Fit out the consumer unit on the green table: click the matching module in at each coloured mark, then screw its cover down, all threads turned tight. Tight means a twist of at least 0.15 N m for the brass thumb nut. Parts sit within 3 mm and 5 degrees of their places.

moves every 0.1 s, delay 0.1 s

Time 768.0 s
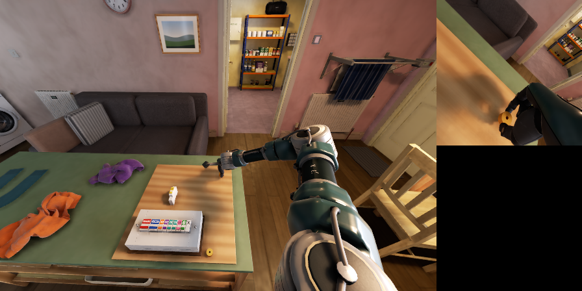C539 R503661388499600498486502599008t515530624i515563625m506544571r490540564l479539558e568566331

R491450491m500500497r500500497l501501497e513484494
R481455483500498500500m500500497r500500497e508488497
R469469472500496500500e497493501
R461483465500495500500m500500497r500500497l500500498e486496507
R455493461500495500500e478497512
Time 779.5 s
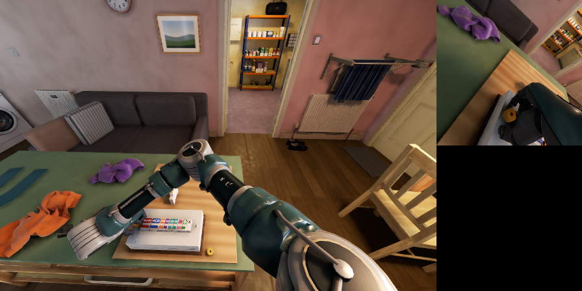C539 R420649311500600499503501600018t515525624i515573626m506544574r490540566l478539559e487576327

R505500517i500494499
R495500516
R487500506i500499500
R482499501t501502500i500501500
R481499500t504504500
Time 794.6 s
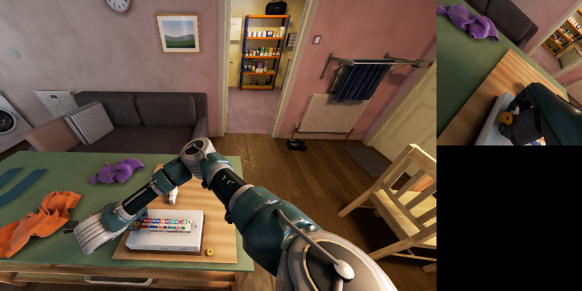C539 R420650314500600499503501600009t517530624i515562625m507545563r490543556l478542550e488575328

R501499498501520500500
R501499497501517500500
hold
hold
R501499498500511500500e493502495
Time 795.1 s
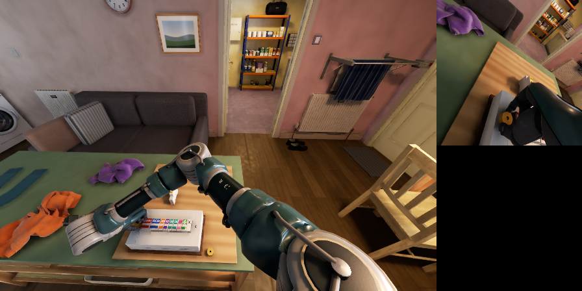C539 R420650314501600499523500597009t516530624i515562625m507545563r490543556l478542550e485578325

R501499498500521500500
R501499497500518500500
hold
hold
R501499498500508500500
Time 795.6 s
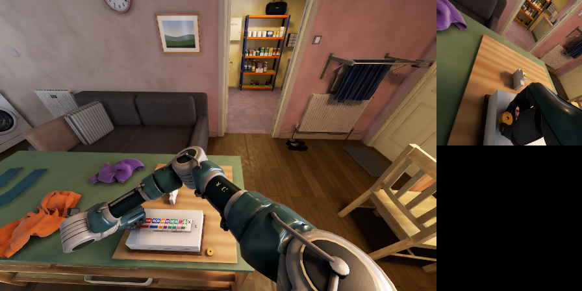C539 R420650314500600499542501591009t515530624i515562625m507545563r490543556l478542550e483580323

R501499497500514500500
R501500497500512499500
hold
hold
R501499497500501500500t507532486i506469485
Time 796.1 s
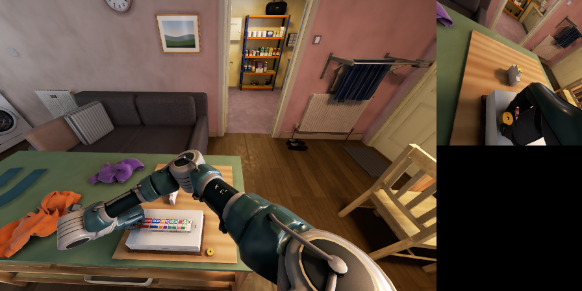C539 R420650314501600499554500584009t514530624i516562625m507545563r490543556l478542550e481581321

Rt507535484i507466483
Ri507466482
hold
Rt508536483
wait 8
Rt504519494i503481493
Rt500499500i500499500
Ri500501500
Rt500499500i500501500
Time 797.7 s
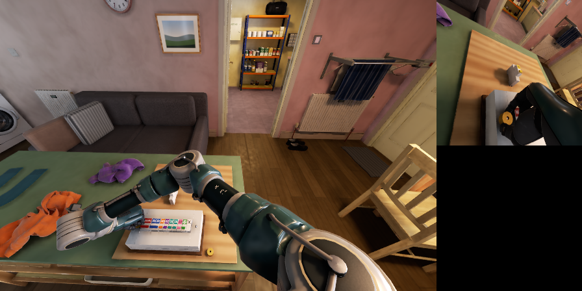C539 R420650314501600500554500584010t514530624i516563626m507545563r490543556l478542550e480581321

R501500498t500499500i500501500
Rt500498500i500501500
Rt500496500i499504499m500499504r500498504l500499503
Ri499504499m500499506
Rt501498500m500500506r500498507l501498506
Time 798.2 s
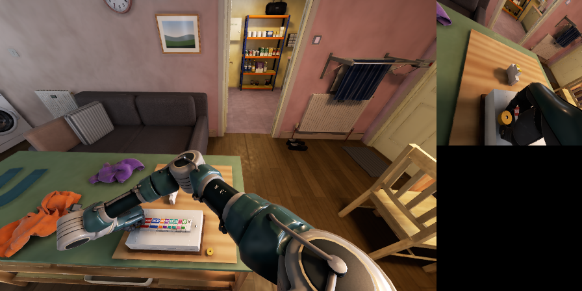C539 R420650313501600499554500584015t514526624i516567625m507544565r490542558l478541552e480582321

Rm500500503l500499503
Rm500500502r500499504l501498503
Rm500500502r500500502l501499503
Rm500500502r500500502
Rm500500502r500500502
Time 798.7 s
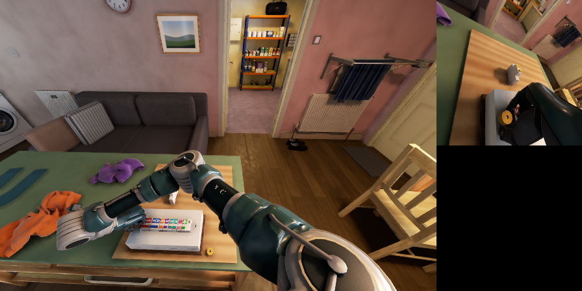C539 R420650314501600499554500584017t515525624i515569625m507544570r490540564l479539558e480582321

Rm500500502l500500501
R500499499500491500500i499501501m500500502
R500499500500474500500m500500502e509486511
R500499500500461500500
R500499499499456500500i500499499
R500500499499455500500
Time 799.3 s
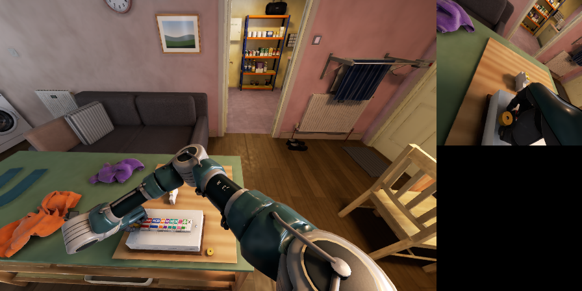C539 R420650314501600499527500596018t515524624i514570626m507544573r490540566l479539559e484577325

R500500499500455500500e527482519
R500500499500465500500
R500499498500482500500
hold
hold
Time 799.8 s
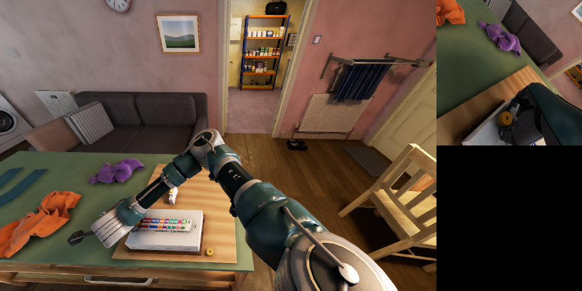C539 R420650314501600499464501593017t515524624i515569625m507544574r490540566l479539559e494570332

hold
R500500499500500500500t500504500i500496500
hold
Rt500504500
Rt500503500i500496500
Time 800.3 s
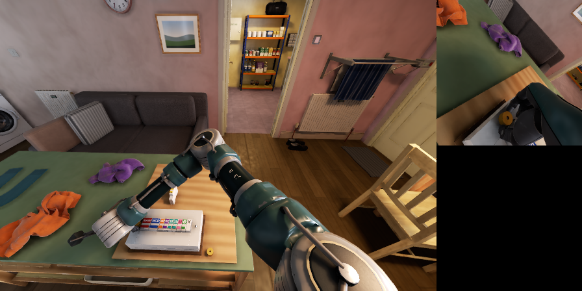C539 R420650314501600499464501593013t515527624i515566625m507544574r490540566l479539559e494570332

Rt500503500
Rt500499500i501496500
Rt501509498i502492498r500500499
Rt502519494i503482494m500500497r500500497l500501498
Rt503528489i504475489l501500497
R500499499m500500497r500500497l501501497
R500499499500502500500t503527490i505474489m500500497r500500497l501501498
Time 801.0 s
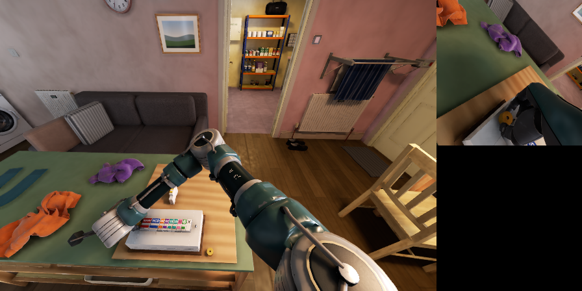C539 R420650314501600499464501593008t515531624i515563625m507544571r490540563l479539557e494571332

R501499499500511500500m500500497r500500497l500500498
R501499499500520500500m500500497r500500497l500500498e486505492
R501499498501516500500
R501499498501507500500t506527489m500500497r500501497l500501498
hold
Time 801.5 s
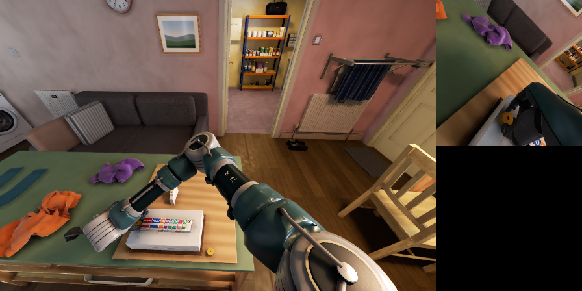C539 R420650314501600499482501598008t511531624i515562625m507544567r490540559l479540554e491572330

R502499499500501500500t509527490m500500497l500501498
R501499499500503500500m500501497r499501498
R501499499500512500500
R501499499500520500500
R501499498500517499500t509528489i505475490r500502499l500501499
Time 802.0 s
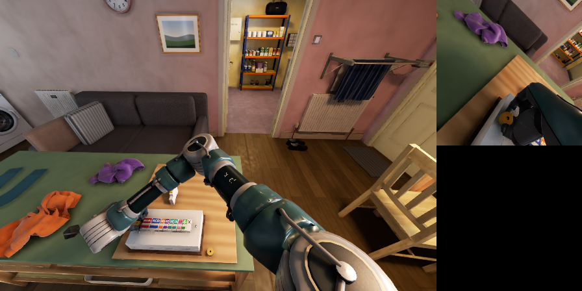C539 R420650314500600499493501600008t512531624i516562625m507545563r490541556l478541552e490573329

hold
R502499498
hold
R502499498500502500500t512528489
R502499498500512500500
R502500498500520500500
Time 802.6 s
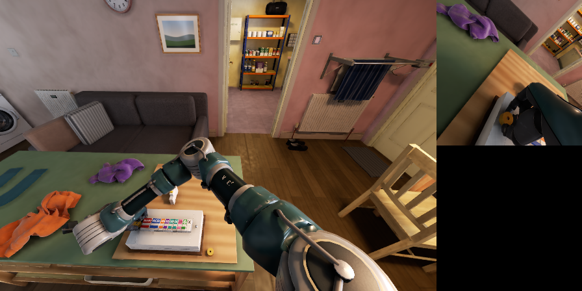C539 R420650314501600499504501600008t511531624i516563625m507545563r490543556l478542551e488575328

R502500498500517500500
hold
hold
R501500498500510499500t514532486i504471487e493501495
R501500498500517499500t515535483i505468484
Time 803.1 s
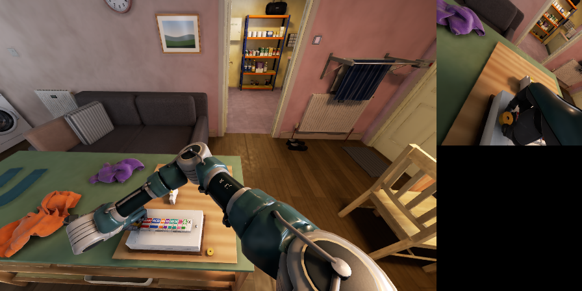C539 R420650314500600499522501597008t511531624i517562625m507545563r490543556l478542551e485578326

R501499498500515499500t515536483
R502499498500507500500t516537482
hold
hold
R502500498500507499500
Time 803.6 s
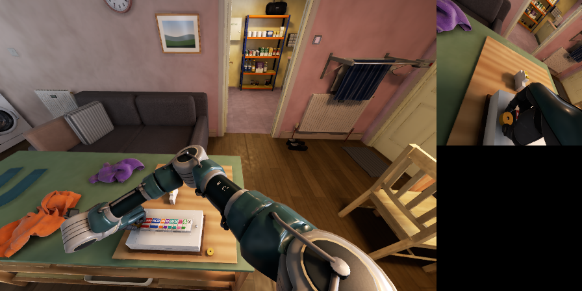C539 R420650314500600499538501593008t510531624i517562625m507545563r490543556l478542551e483579323

R502500497500512499500t518537482
R502500497500511500500
hold
hold
R502500497500505499500t520537481
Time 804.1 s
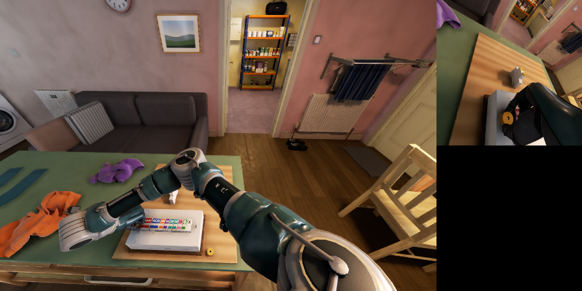C539 R420650314500600499547500588008t510531624i517562625m507545563r490543556l478542551e482580322

R502500497500508499500
R502500497500507500500
R502500497499504500500
hold
R500499499500502500500
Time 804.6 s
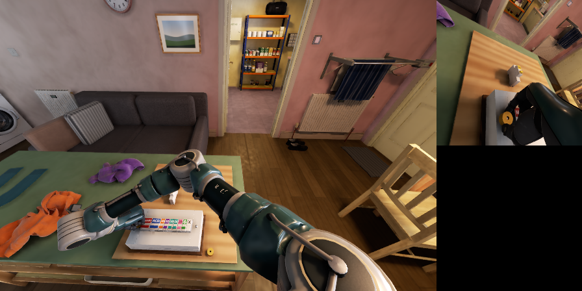C539 R421650313501600499553500585008t512531624i516562625m507545563r490543556l478542551e481581321

R497499501t514535482i506469485
hold
hold
hold
hold
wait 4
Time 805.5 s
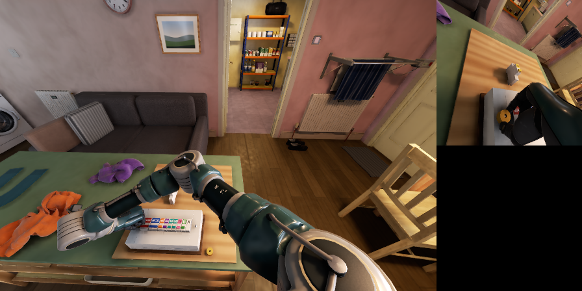C539 R421650313502600499554500584007t516532624i516562625m507545563r490543556l478542551e480582322

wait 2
Rt508519494i502483494
Rt501500500i500499500
Rt500499500i500501500
Rt501499500i500501500
Rt502499500i500501500
Rt502499500i501502500
Rt501495500i500504500m500499504r500498504l500499503
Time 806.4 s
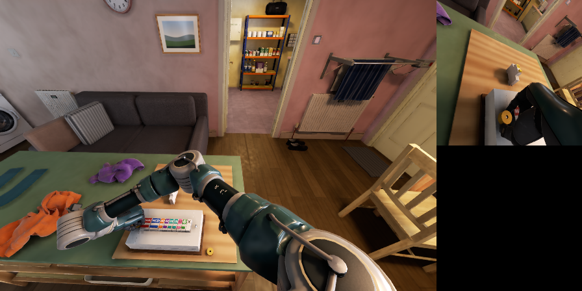C539 R420650314501600499554500584012t515529624i515565625m507545563r490543556l478542551e480582321

Ri500505500m500499506
Rt500497500i500503500m499500506r500498507l501498506
Ri500499500m499500506l500499503
Rt499501500m499500505r500500504l500500503
Ri499499500m500500502r500500502l500500502
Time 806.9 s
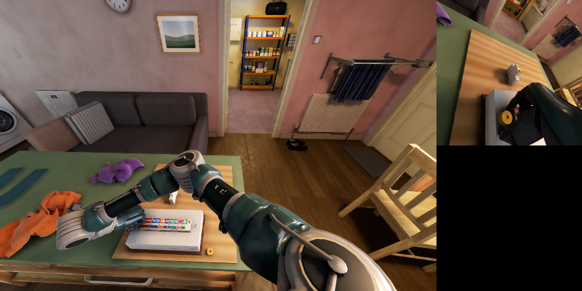C539 R420649314501600499554500584018t516524624i516569625m506544570r490540562l478540556e480581321

Rm500500502r500500502
Rm500500502r500500502
Rl501500501
R500500499500490500500
R500500499500474500500e510488511
R500499500500461500500l500499501
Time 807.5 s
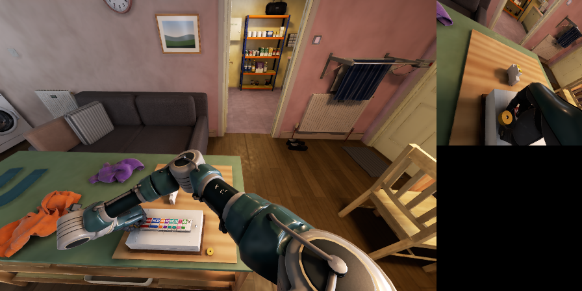C539 R420650314501600499551500586016t515525624i515569625m506544574r490541566l479540559e481581322

R500499500500456500500
R500500499500455500500e524481519
R500500499500455500500
R500499499500465500500
R501499499500482500500
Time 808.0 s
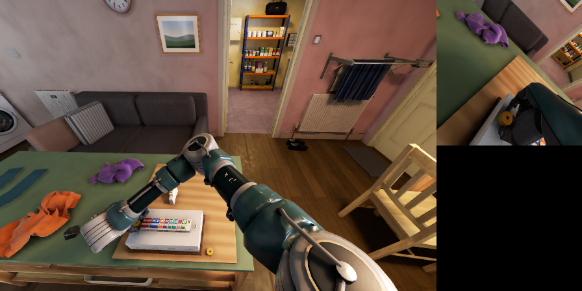C539 R420650314501600499479501598016t515525624i515569626m506544574r490541566l478539560e491572331

R500499498
hold
hold
R500500499t500504500i500494500
hold
